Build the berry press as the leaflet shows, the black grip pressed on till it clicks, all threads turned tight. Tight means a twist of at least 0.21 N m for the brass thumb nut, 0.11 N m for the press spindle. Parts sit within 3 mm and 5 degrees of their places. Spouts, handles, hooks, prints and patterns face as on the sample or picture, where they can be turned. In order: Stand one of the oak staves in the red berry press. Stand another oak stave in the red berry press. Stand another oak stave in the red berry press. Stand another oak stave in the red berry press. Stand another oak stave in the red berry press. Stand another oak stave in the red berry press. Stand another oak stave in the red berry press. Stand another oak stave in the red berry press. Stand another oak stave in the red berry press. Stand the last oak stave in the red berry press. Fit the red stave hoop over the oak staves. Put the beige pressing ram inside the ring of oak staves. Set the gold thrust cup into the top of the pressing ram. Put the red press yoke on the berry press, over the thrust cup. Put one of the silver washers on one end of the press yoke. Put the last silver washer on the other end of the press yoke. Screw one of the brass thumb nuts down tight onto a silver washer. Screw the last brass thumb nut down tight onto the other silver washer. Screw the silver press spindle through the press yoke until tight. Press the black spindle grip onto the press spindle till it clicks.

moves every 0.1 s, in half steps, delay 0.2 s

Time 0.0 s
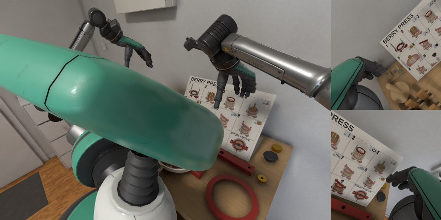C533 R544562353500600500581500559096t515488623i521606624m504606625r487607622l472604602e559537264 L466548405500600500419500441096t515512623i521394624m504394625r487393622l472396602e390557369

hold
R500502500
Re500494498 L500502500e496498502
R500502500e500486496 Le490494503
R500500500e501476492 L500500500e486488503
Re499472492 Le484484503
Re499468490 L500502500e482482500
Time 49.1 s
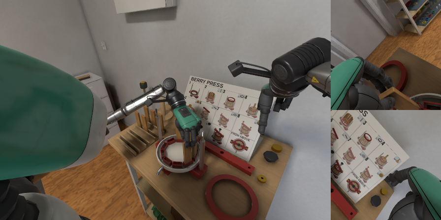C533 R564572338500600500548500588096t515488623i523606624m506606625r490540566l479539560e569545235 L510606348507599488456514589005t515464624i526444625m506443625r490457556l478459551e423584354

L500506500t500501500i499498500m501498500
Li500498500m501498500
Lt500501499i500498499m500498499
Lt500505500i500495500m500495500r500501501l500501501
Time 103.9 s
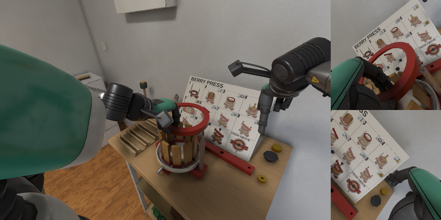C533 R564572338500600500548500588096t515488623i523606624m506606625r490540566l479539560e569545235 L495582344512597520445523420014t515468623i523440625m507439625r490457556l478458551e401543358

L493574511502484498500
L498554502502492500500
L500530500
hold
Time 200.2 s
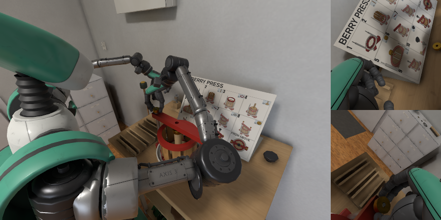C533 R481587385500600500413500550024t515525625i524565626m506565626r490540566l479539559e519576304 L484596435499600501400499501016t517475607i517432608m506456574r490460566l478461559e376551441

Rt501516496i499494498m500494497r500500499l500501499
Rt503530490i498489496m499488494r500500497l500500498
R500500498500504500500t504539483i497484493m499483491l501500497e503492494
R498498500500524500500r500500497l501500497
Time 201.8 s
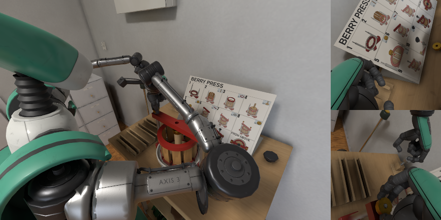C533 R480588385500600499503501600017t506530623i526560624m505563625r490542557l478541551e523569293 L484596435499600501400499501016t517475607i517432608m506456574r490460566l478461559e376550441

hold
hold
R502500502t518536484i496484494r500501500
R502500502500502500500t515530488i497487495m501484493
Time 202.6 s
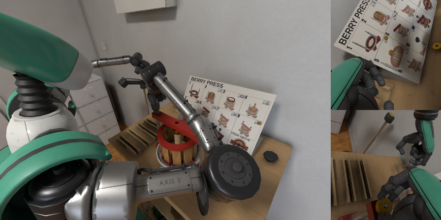C533 R480588385499600499489501599020t509527624i525561625m504564626r490543556l478542551e523570293 L484596435499600501400499501016t517475607i517432608m506456574r490460566l478461559e376551441

Rt500499499i500502500m500502500
Rt501496499i499505500m500505500r500500501l500499501
Rt504491500i500512500m501510500r500499502l501498503
Rt505492501i499511501m502508500r500499506l501497504
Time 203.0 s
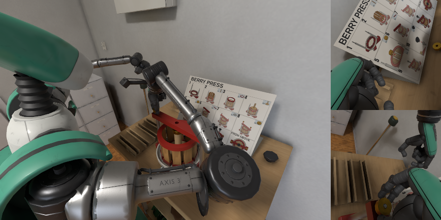C533 R481588385499600499487501599026t509525623i525565625m504567625r490542556l478542551e522570293 L484596435499600501400499501016t517475607i517432608m506456574r490460566l478461559e376551441

Rt504496501r500499504l500499504
Ri499502500l500500503
Rt501501500r500500502l501500502 Lt500502503i500497504m500500503
Rt501501500l501500502 Lt501510512i500486513m499497520
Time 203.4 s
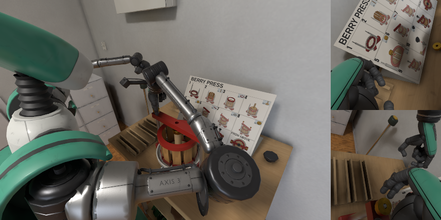C533 R481588385499600499487501599043t514518624i524575625m506575626r490541561l478540556e522570293 L484596435499600501400499501016t517475607i517431609m506456574r490460566l478461559e376550441

Rm501500500r500500502 Lt501523517i501472516m498479541
Rr500500502l500500502 Lt499530512i503469509m499453545
Rr500500502 Lt498525504i505482503m501450528
Rr500500502 Lt498514500i506494500m502459509
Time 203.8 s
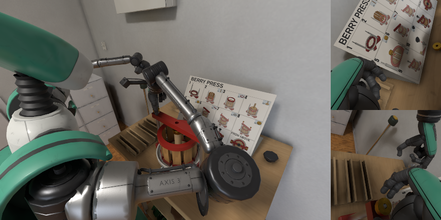C533 R481588385499600499487501599042t515518624i524576625m506575626r490541564l479540558e522570293 L484596435499600501400499501063t518497624i518403625m504436616r490460566l478461559e376550441

Lt498507499i504497500m501478500
hold
hold
R500480498 L511490489500504500500t500497501i500501500m500503500
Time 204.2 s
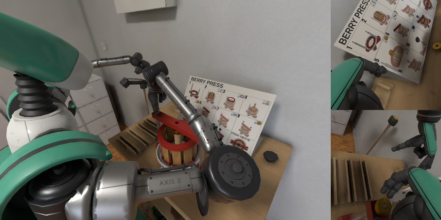C533 R481588385499600499487501599042t515518624i524576625m507575626r490541566l478539559e522570293 L484596435499600501400499501096t515512623i523396625m506394625r490460566l478461559e376550441

R506464499t500497500i500502500m500503500 L524484474500510500500t500491501i500507500m500509500
R527460494500506500500t500492500i500508500m500509500 L546500458500520500500t500489501i500510500m500513500
R553472489500512500500t500491500i500508500m500509500 L561528447500526500500t500489500i501508499m500512500
R584488479500518500500i500506500 L568550442500532500500t500488500i501509499m500512500
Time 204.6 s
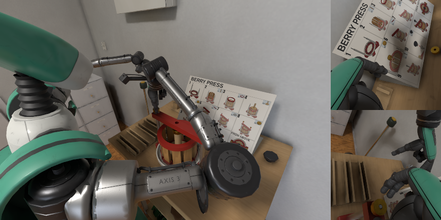C533 R482582385500600499488501599048t515515624i524578625m507579626r490541566l478539559e523568293 L489595431499600501400499508085t515504624i523405626m506402625r490460566l478461559e382550440

R605504471500522500500 L566562440500536498500t500487500i500512500m500512500e573526493
R614514464500526500500 L560570441500538498500t500486500i500513500m500512500e573530489
R610518458500528500500 L556570441500538498500t500488500i500513500m500512500e572534484
R607520451500530498500 L552570438500538498500t500498500i500501500m500501500e572540480
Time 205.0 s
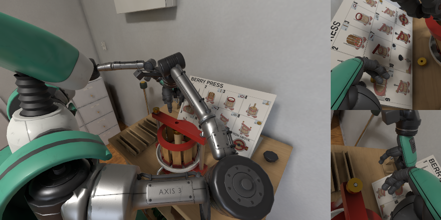C533 R502582379499600499503501600060t515509624i524584625m507584626r490541566l478539559e523569282 L502607419499600501405498532056t515489624i524418625m506418625r490460566l478461559e397555439

R605522447500532498500 L550572434500538498500t500494500i500502500m500503500r500500498l501499499e573546474
R603524445500532498500 L548572432500538498500t500498500i500503500m500503500r501500500l501500500e571548468
R603526445500532500500 L546570434500534498500t500496500i500504500r500500501e570548464
R603528447498532500500 L539566441500528498500t500497500r500500501e560544463
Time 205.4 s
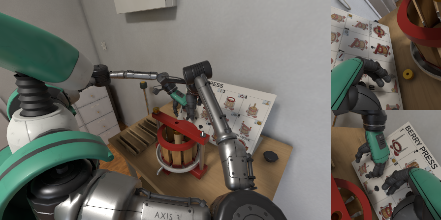C533 R524587369500600500524500597060t515509624i524584625m507584626r490541566l478539559e521570267 L513621406500600502417499556043t515481624i524424625m506424625r490460565l479461559e412564434

R605528449498534500500 L531556451500522500500t500499500
R606526455500534498500 L521540466500516498500
R608528460500534498500 L510528479500510498500
R609528468500534498500 L505514490
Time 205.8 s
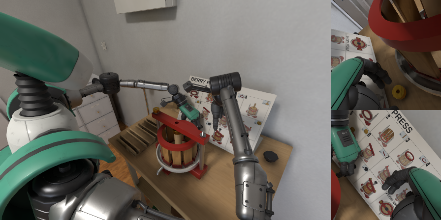C533 R548593358499600500549501587060t515509624i524584625m507584626r490541566l478539559e519570259 L520634395500600502429499570039t515480624i524426625m506426625r490460566l479461559e422571427

R613528476500534498500
R614532486500532498500
R613534494500532500500
R610542500500532500500
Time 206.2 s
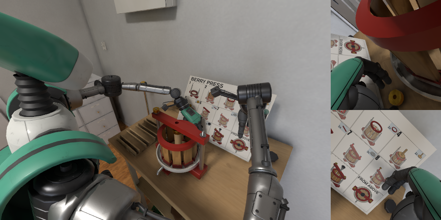C533 R571599353499600500568501574060t515509624i524584625m507584626r490541566l478539559e519572260 L520635394501600502430499571039t515480624i524426625m506426625r490460566l479461559e423573426

R606550506500530498500e513508555
R596566509500528496500
R583576510500526496500
R557584509500522498500
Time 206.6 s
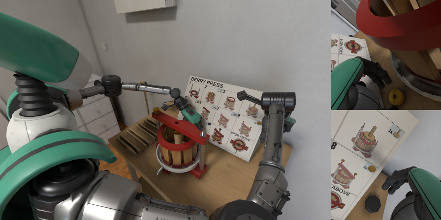C533 R590609353499600500580501560060t515509624i524584625m507584626r490541566l478539559e521574271 L520635394501600502430499571039t515480624i524426625m506426625r490460566l479461559e423573426

R535580509500518498500
R515564507500512498500
R506542505500506498500 L498498500
R500520502
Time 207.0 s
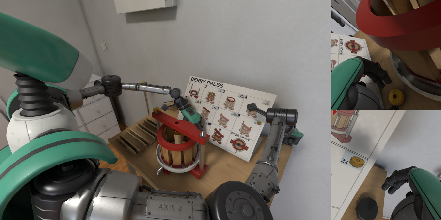C533 R599626354499600500587501549060t515509624i524584625m507584626r490541566l478539559e521579279 L520635394501600502430499571039t515480624i524426625m506426625r490460566l479461559e423573426

hold
hold
hold
L504508496
L509518495
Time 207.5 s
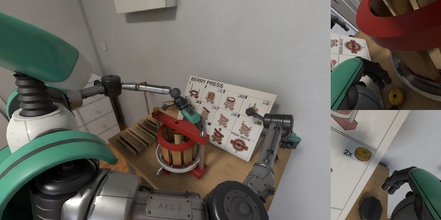C533 R599627355500600500588500548060t515509624i524584625m507584626r490541566l478539559e521580279 L520635394501600502430499571039t515480624i524426625m506426625r490460566l479461559e423573426

L507528495
L504530496t500497500i500503500m500502500
L502526498t500495500i500505500m500505500
L500516500i500505500
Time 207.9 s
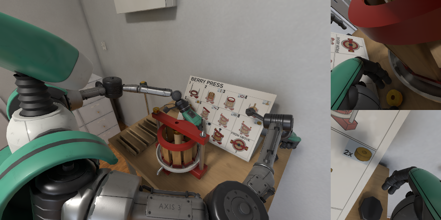C533 R599627355500600500588500548060t515509624i524584625m507584626r490541566l478539559e521580279 L521640393501600502430499571036t515479624i524428625m506427625r490460566l479461559e425575424

L498508500t500495500i500505500m500505500
Lt500496500i500505500m500505500
Lt500496500i500505500m500505500
L500500500500500502500t500498500i500505500m500505500
